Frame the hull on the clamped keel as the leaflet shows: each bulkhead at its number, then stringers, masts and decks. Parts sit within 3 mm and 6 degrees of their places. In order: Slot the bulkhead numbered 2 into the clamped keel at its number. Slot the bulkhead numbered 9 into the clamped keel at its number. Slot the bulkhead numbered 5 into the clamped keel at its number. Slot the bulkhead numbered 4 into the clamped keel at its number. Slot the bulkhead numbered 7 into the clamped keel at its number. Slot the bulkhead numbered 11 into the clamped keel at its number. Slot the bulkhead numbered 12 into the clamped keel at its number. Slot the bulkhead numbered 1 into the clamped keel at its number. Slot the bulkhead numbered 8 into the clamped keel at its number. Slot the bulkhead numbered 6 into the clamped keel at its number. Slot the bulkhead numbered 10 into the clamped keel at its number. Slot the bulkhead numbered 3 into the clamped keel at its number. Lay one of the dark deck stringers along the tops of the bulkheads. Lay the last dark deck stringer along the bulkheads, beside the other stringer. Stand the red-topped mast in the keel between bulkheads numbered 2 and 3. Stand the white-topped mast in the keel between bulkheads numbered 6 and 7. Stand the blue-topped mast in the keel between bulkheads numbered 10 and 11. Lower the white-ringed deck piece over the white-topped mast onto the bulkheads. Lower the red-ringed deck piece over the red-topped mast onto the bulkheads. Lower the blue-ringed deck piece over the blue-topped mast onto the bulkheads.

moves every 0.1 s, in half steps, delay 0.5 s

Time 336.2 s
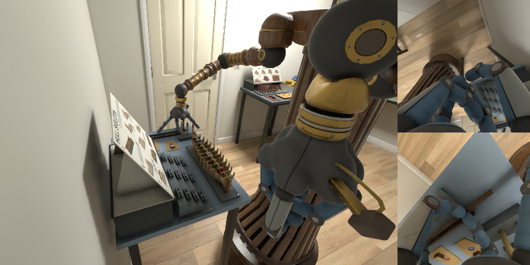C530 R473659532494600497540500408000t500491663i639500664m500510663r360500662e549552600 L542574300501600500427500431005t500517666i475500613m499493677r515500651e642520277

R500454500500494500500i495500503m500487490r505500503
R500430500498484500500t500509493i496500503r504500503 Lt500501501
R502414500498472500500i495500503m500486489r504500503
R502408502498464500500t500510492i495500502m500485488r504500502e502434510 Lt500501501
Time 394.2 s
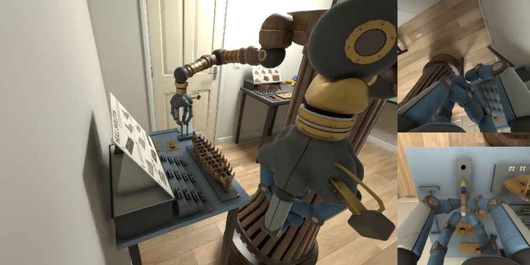C530 R479631510500600500463500407024t500478679i522500679m500522679r478500679e538547596 L542574300501600500427500431005t500517667i475500613m499493677r515500651e642519277

Rt500506500i495500500m500494500r505500500 Lt500499498
Ri495500500 Lt500500499
Rt500506500i494500500m500494500r505500500 Lt500500499
Rt500506500i494500500m500494500r505500500 Lt500500498
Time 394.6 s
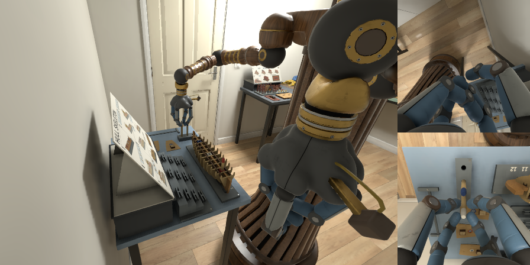C530 R479632510500600500463500407024t500478679i522500679m500522679r478500679e538547596 L542574300501600500427500431007t500519670i475500613m499493677r515500651e642519277

Rt500506500i494500500m500494500r505500500
Rt500501499i494500499m500498499r505500500 Lt500499498
Rt500504498i497500498m500494497r503500498 Lt500498498
Rt500507496i493500495m500489494r507500495 Lt500498498
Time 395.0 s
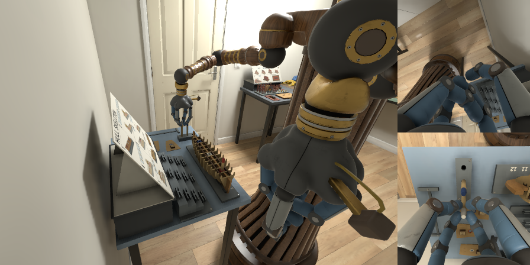C530 R479632511500600500463500407012t500484679i517500679m500516680r483500679e538547596 L542574300501600500427500431006t500518669i475500613m499493677r515500651e642519277

Rt500510495i489500493m500485492r511500493
Rt500510494i487500493m500484491r513500493
R502484500r512500493
R504464497
R513446484
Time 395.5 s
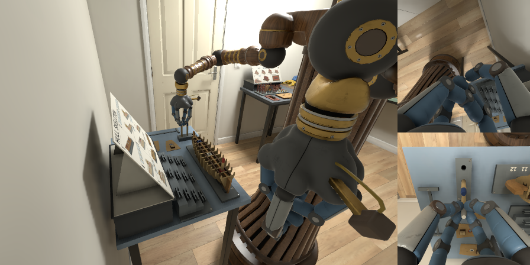C530 R479632511500600500463500407008t500487680i513500679m500515680r485500679e538547596 L542574300501600500427500431004t500516666i475500613m499493677r515500651e642519277

R524436463e476466492 Lt500501501
R535434445e462466480
R540436434e453470472 Lt500501501
R542440428 Lt500500501
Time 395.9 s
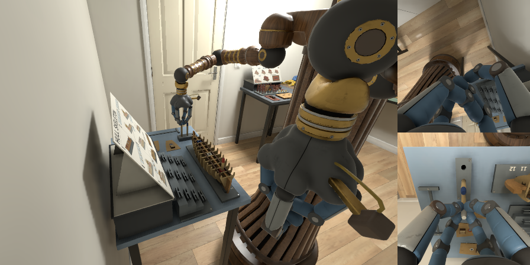C530 R480628510500600500463500407006t500488679i513500679m500514680r486500679e538545596 L542574300501600500427500431003t500516665i475500613m499493677r515500651e642519277

R546442427 Lt500500501
R548450423 Lt500501502
R549458421e434484444
R551470416e431486439 Lt500501502
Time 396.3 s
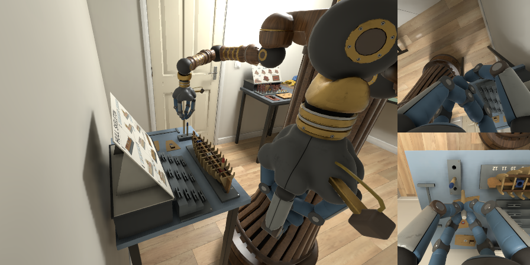C530 R486614499499600501463500407006t500488679i513500679m500514680r486500679e531538593 L542574300501600500427500431004t500516666i475500613m499493677r515500651e642519277

R552480414e427490427 Lt500501502e494510499
R554490414e427496419 Lt500501502
R554496414
R554498414 Lt500499498
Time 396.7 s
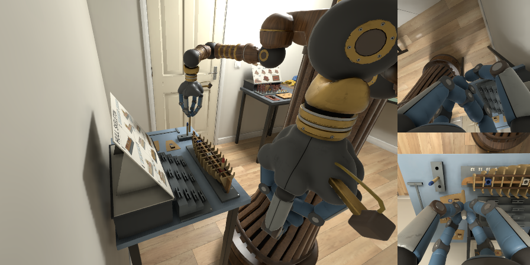C530 R496603482499600501463500407006t500488679i513500679m500514680r486500679e519534584 L542574300501600500427500431005t500517668i475500613m499493677r515500651e642519277

R554502414 Lt500500499
R551510418 Lt500500499
R546516425 Lt500500498
R534524448e472516430
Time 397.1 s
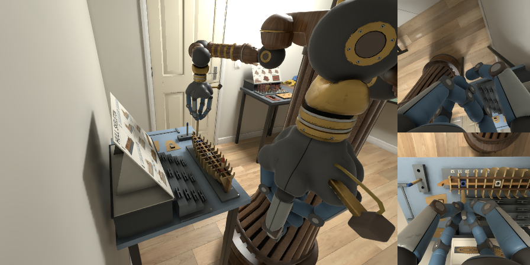C530 R507601463500600501463501407006t500488679i513500679m500514680r486500679e503532566 L542574300501600500427500431006t500518670i475500613m499493677r515500651e642521277

R520528474 Lt500499498
R509520492 Lt500498498
hold
hold
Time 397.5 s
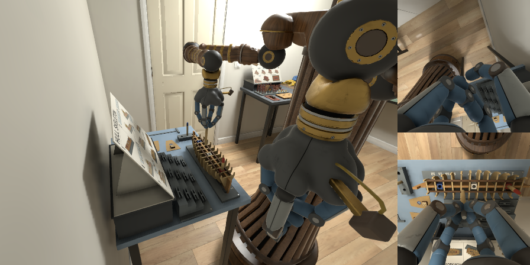C530 R517603445500600501463501407006t500488679i513500679m500514680r486500679e490535544 L542574300501600500427500431006t500518668i475500613m499493677r515500651e642521277

hold
hold
hold
R501500504
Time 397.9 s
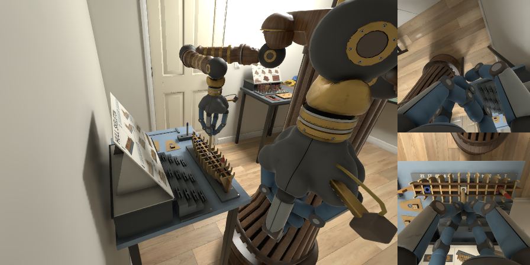C530 R520607441500600501463501407006t500488679i513500679m500514680r486500679e488537539 L542574300501600500427500431004t500516665i475500613m499493677r515500651e642520277

Lt500501501
R501498504
R501498504 Lt500501501
hold
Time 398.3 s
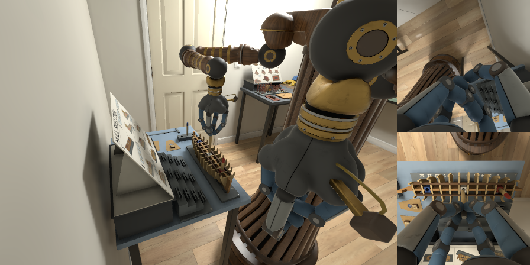C530 R520607440500600500463501407006t500488679i513500679m500514680r486500679e488537539 L542574300501600500427500431003t500515665i475500613m499493677r515500651e642520277

Lt500501501
R501500504498500502500 Lt500501502
R503506504497500505500
R505510505497500507500t500509496m499484491 Lt500501502
R505510505497500507500 Lt500501502
R503508504 Lt500501502
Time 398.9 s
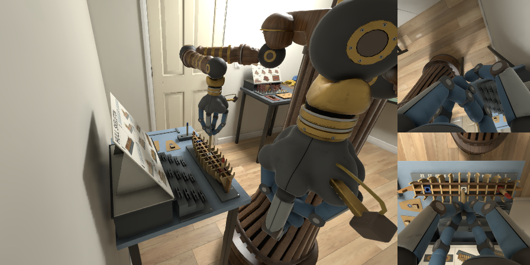C530 R520607441500600500463500407006t500488679i513500679m500514680r486500679e489537540 L542574300501600500427500431005t500517666i475500613m499493677r515500651e642520277

R500510502498500500500 Lt500500501
R500510502 Lt500499498
R502510502 Lt500500499
R502500502 Lt500500499
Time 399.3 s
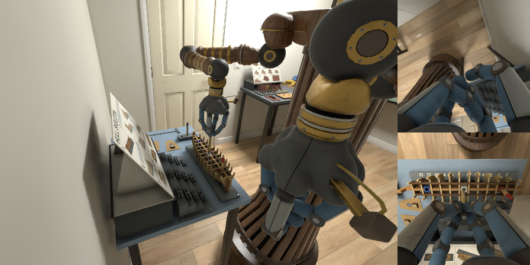C530 R520609441496600499463497407006t500488680i513500679m500514680r486500679e489538541 L542574300501600500427500431006t500518669i475500613m499493677r515500651e642520277

R501498504 Lt500500498
hold
Lt500499498
Lt500498498
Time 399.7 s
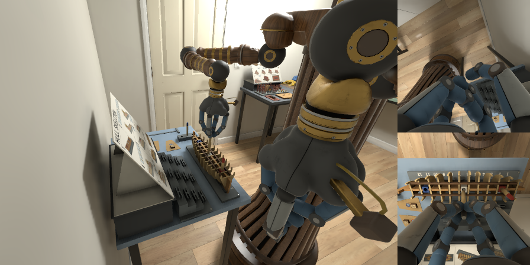C530 R520610441496600498463496407006t500488680i512500679m500514680r486500678e489539541 L542574300501600500427500431006t500518669i475500613m499493677r515500651e642520277

Lt500498498
R502496502
R502486502t500510494i489500493m500484491r511501494
R502482502
R500488502
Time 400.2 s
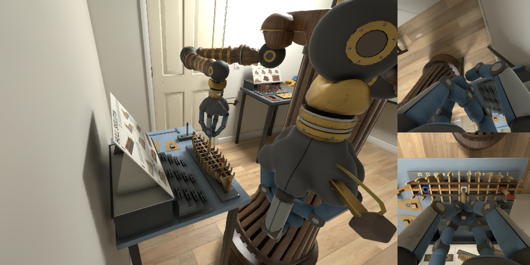C530 R520610441496600498463496407006t500488680i512500679m500514680r486500678e489539541 L542574300501600500427501431005t500517667i475500613m499493677r515500651e642520277

Lt500501501
R501498504
hold
Lt500500501
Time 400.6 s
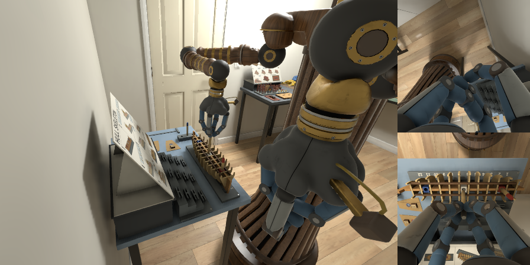C530 R520608441496600498463496407006t500488680i512500679m500514680r486500678e489538541 L542574300501600500427500431003t500516665i475500613m499493677r515500651e642520277

Lt500500501
R502502502500500502500
R504506501499500506500 Lt500501501
R504508501497500509500 Lt500501502
R504510501
R502510502 Lt500501502
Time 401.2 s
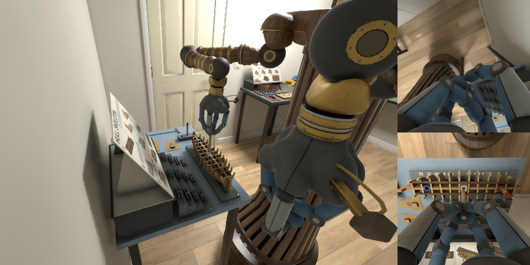C530 R520607441496600498463496407006t500488680i512500678m500514680r486500678e489538541 L542574300501600500427500431004t500516666i475500613m499493677r515500651e642520277

R501510504
R501510504 Lt500499498
R500498502i490500495 Lt500500498
R500498502
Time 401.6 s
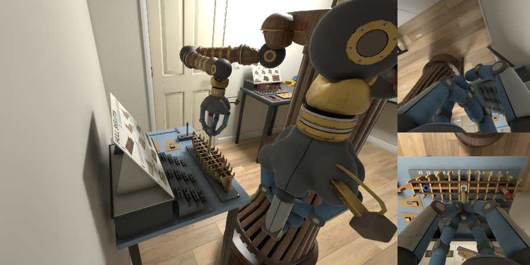C530 R520609441492600497463494407006t500488680i512500678m500514680r486500678e489538540 L542574300501600500427500431005t500517668i475500613m499493677r515500651e642520277

Lt500499498
hold
Lt500498498
hold
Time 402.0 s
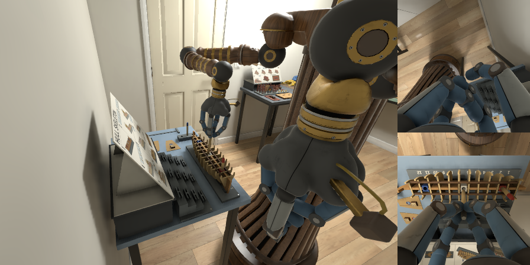C530 R521610441492600497463494407006t500488679i512500678m500514680r486500678e489539540 L542574300501600500427500431005t500517668i475500613m499493677r515500651e642520277

hold
R502492502
R503482504
R503484504
R500492502 Lt500501500
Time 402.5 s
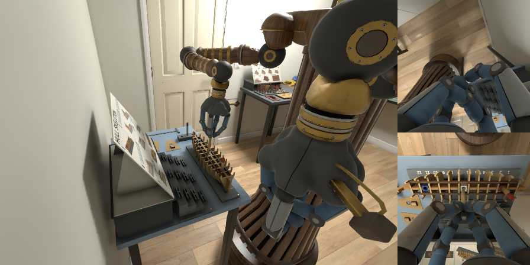C530 R520610441492600497463494407006t500488679i513500679m500514680r486500678e489539540 L542574300501600500427500431004t500516665i475500613m499493677r515500651e642520277

Lt500501501
hold
hold
R503500504498500502500 Lt500500501
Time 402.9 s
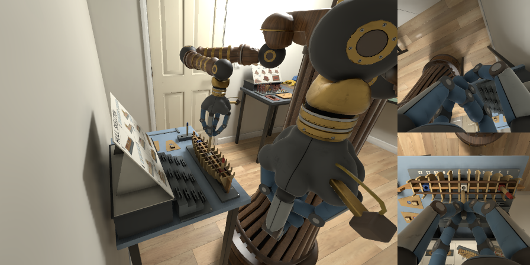C530 R521608441492600497463494407006t500488679i513500679m500514680r486500678e489538540 L542574300501600500427500431003t500515665i475500613m499493677r515500651e642520277

R503506504499500504500
R501510504497500505500 Lt500501501
R501510504497500505500 Lt500501502
R501510504
R502510502 Lt500501502
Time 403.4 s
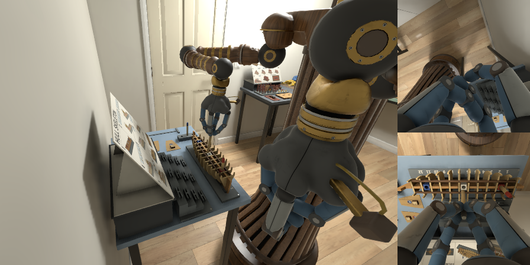C530 R520608441491600497463494407006t500488679i513500679m500514680r486500678e489538540 L542574300501600500427500431004t500516666i475500613m499493677r515500651e642520277

R502510502 Lt500501502
R500500502 Lt500500501
Lt500499498
R500500502 Lt500500499
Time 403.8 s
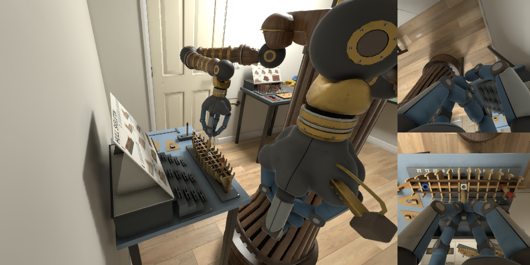C530 R520610441488599495464491407006t500488679i513500679m500514680r486500678e489539541 L542574300501600500427500431005t500517668i475500613m499493677r515500651e642520277

Ri490501494m499483490 Lt500501499
Lt500500498
hold
R501498504 Lt500498498
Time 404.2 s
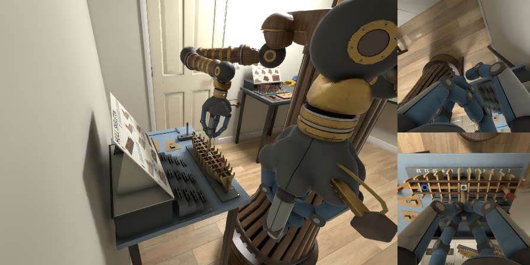C530 R520610441488599495464491407006t500488679i513500679m500514680r486500678e489540541 L542574300501600500427500431006t500518670i475500613m499493677r515500651e642520277

R500490502 Lt500498498
R502482502
R502484502
hold
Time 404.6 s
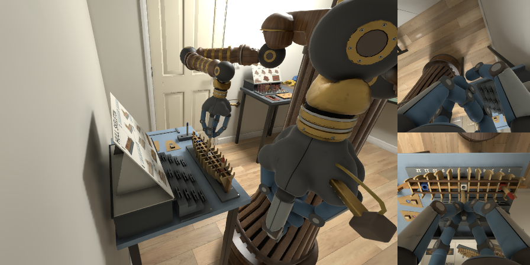C530 R520610441488599495464491407006t500488679i513500679m500514680r486500678e489540541 L542574300501600500427500431005t500518667i475500613m499493677r515500651e642520277

hold
hold
R501502504
R500506502499500504500 Lt500501501
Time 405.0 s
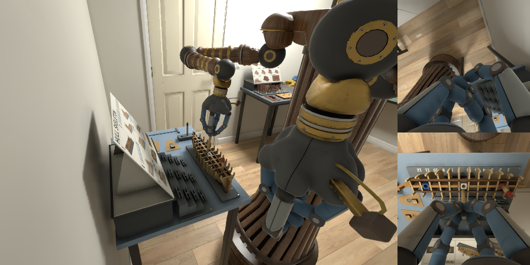C530 R520608441488599495464491407006t500488679i513500679m500514680r486500678e489538541 L542574300501600500427500431003t500516665i475500613m499493677r515500651e642520277

R500508502497500507500
R502510502 Lt500501501
R503512504 Lt500501501
R501510504 Lt500501501
R501510504 Lt500501502
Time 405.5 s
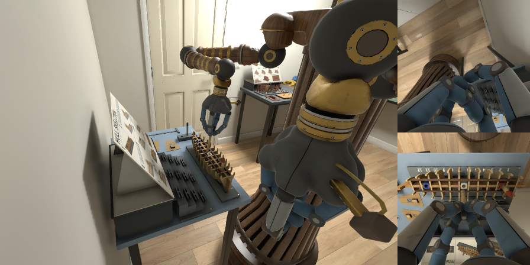C530 R520608441487599495464490407006t500488679i513500679m500514680r486500678e489538541 L542574300501600500427500431004t500516665i475500613m499493677r515500651e642520277

R502512502
R500498502t499510494i491501495 Lt500501502
Lt500501502
Lt500501502
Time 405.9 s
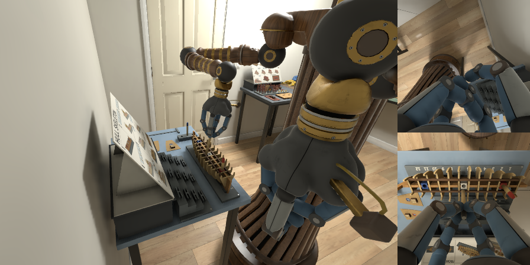C530 R520611441485599494464489407006t500488679i513500678m500514680r486500678e489540541 L542574300501600500427500431005t500517667i475500613m499493677r515500651e642520277

Lt500500501
Lt500499498
Lt500500498
R502496502
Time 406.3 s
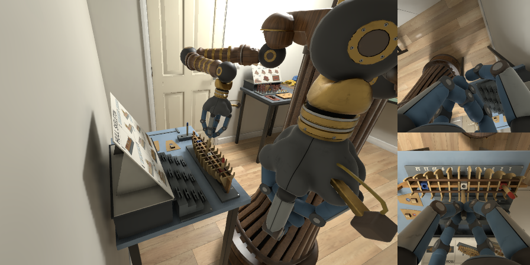C530 R520611441485599494464489407006t500488679i512500678m500514680r486500678e489540541 L542574300501600500427500431006t500518669i475500613m499493677r515500651e642520277

R502486502 Lt500499498
R502482502
R500488502 Lt500498498
Lt500499498
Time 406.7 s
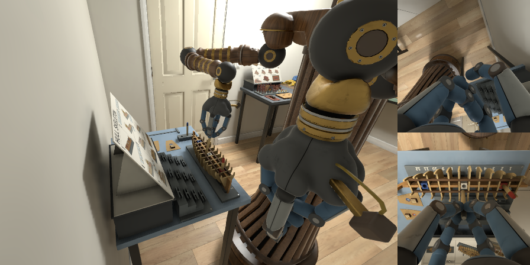C530 R520611441485599494464489407006t500488679i512500678m500514680r486500678e489540541 L542574300501600500427500431006t500518668i475500613m499493677r515500651e642520277

R501498504 Lt500499498
hold
hold
hold
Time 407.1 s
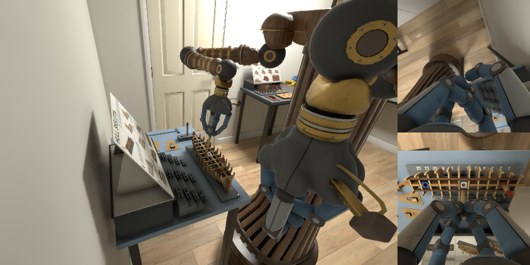C530 R520608441485599494464489407006t500488679i512500678m500514680r486500678e489539541 L542574300501600500427500431005t500517666i475500613m499493677r515500651e642520277

R502502502498500502500t499510494i492501496r511500494
R502504502499500504500 Lt500500501
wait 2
R500500502501500496500 Lt500501501
R500498502502500489500 Lt500501501
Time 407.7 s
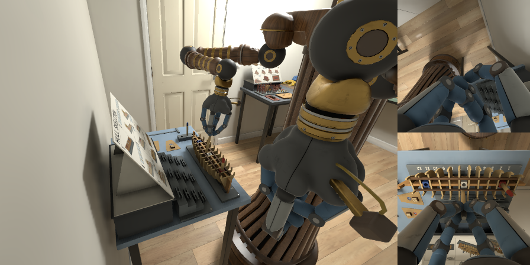C530 R520608441485599494464488407006t500488679i513500678m500514680r486500678e489539541 L542574300501600500427500431004t500516664i475500613m499493677r515500651e642520277

R498498502501500484500 Lt500501502
R498498502503500479500
R498498502503500483500 Lt500501502
R498498502502500487500 Lt500501502
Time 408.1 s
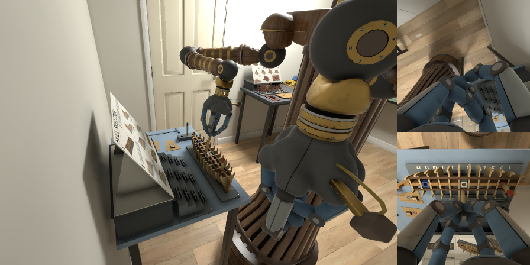C530 R520609441485599494464489407006t500488679i513500679m500514680r486500678e489539540 L542574300501600500427500431004t500516666i475500613m499493677r515500651e642520277

Rt499510495r512500494 Lt500501502
Lt500501502
Lt500500501
Rt499511494 Lt500499498
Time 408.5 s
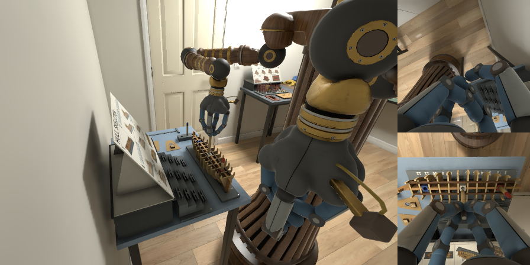C530 R520608441498600496463495407006t500488679i513500679m500514680r486500678e490541543 L542574300501600500427500431005t500517668i475500613m499493677r515500651e642520277

Lt500501499
R500504502502500500500 Lt500501499
R500510502 Lt500500498
R502512502502500500500
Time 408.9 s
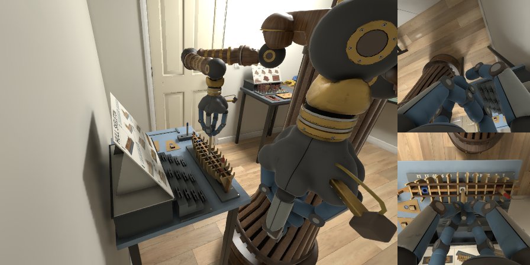C530 R520608441501600496463497407006t500488679i513500679m500514680r486500679e491541543 L542574300501600500427500431006t500518670i475500613m499493677r515500651e642520277

R503510504 Lt500498498
R502510502 Lt500498497
R500510502 Lt500498498
R500510502
R503510504
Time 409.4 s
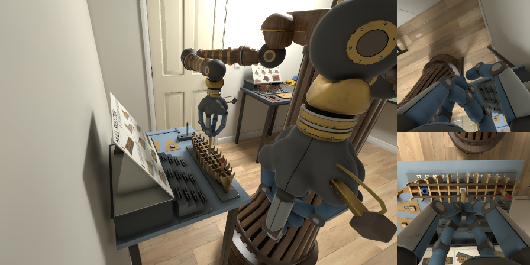C530 R520610441501600498463498407006t500488679i513500679m500514680r486500679e490542542 L542574300501600500427500431006t500518667i475500613m499493677r515500651e642520277

R503510504e501500494
R500510502
R500510502
R502510502 Lt500501501
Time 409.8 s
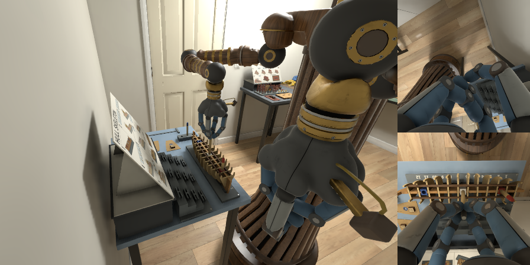C530 R520613441501600498463498407006t500488679i513500679m500514680r486500679e490544542 L542574300501600500427500431004t500516665i475500613m499493677r515500651e642520277

R502510502
R500510502
R501510504 Lt500500501
Lt500500501
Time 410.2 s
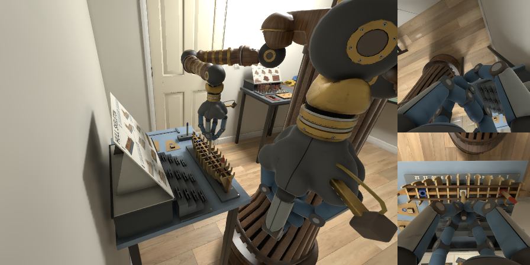C530 R520615441501600498463498407006t500488679i513500679m500514680r486500679e491544543 L542574300501600500427500431003t500516665i475500613m499493677r515500651e642520277

Lt500501502
R500500502
Lt500501502
Rt499509495i493500497m499486492r510501494 Lt500501502
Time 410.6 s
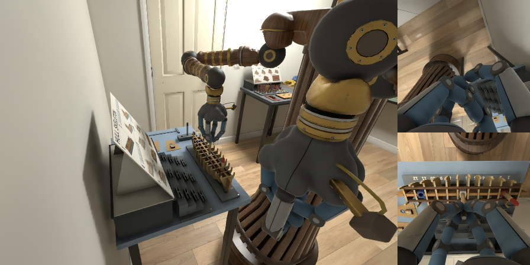C530 R520618441501600498463498407006t500488679i513500679m500514680r486500679e491546543 L542574300501600500427500431004t500516666i475500613m499493677r515500651e642520277

Rt500504498i497500499m500494497r504500498 Lt500501502
Rt500499500i501500500m500501500r499500500
Rm500501500r499500500 Lt500499498
Rt500498500i502500500m500502500r498500500 Lt500500499
Rt500498500i502500500r498500500 Lt500500499
Rt500495500i505500500m500504500r496500500 Lt500500498
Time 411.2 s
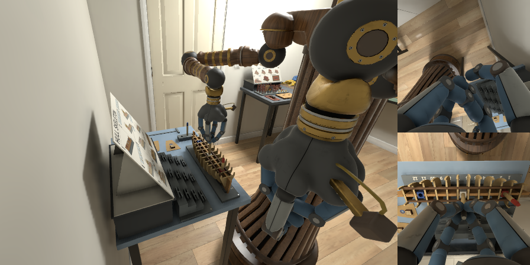C530 R520618441501600498463498407006t500488679i513500679m500514680r486500679e491546543 L542574300501600500427500431006t500518669i475500613m499493677r515500651e642520277

Rt500492499i507500500m500507499r493500500
Rt500494499m500505499r495500500 Lt500499498
Rr497500500 Lt500498498
hold
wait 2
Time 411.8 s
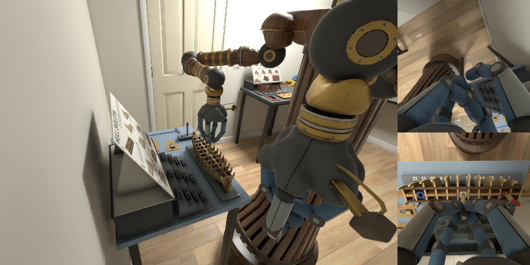C530 R520618441501600498463498407015t500483680i517500679m500518680r482500679e491546543 L542574300501600500427500431006t500518668i475500613m499493677r515500651e642520277

R501482504
R499464506
R489464532
R476476563502500500500 Lt500501501
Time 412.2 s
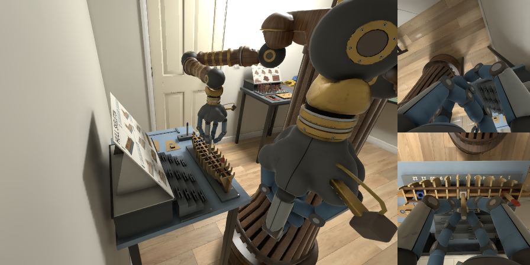C530 R520618441501600498463498407024t500478679i522500679m500522679r478500679e491546543 L542574300501600500427500431004t500516665i475500613m499493677r515500651e642520277

R464492587e547478599
R458508598
R458516600 Lt500501501
R458516598
